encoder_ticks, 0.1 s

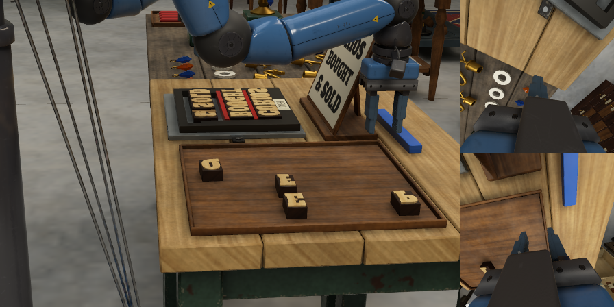R joints 15 19 86 1 -105 -80, 533 -333 74, 0 1 -100, 91 -41 -1, 41. L joints 11 12 97 0 -109 -109, 495 299 81, 0 0 -100, -99 13 0, 0. Torso joints 739. Base. Camera -422 -1330 536, 49 79 -36, 85 -52 2
2215,2264,3023,2054,854,1137,41,2178,2182,3154,2048,810,809,0,739,0,0,2048

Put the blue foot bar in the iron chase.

2201,2356,2874,2051,915,1150,41,2178,2182,3154,2048,809,809,0,739,0,0,2048
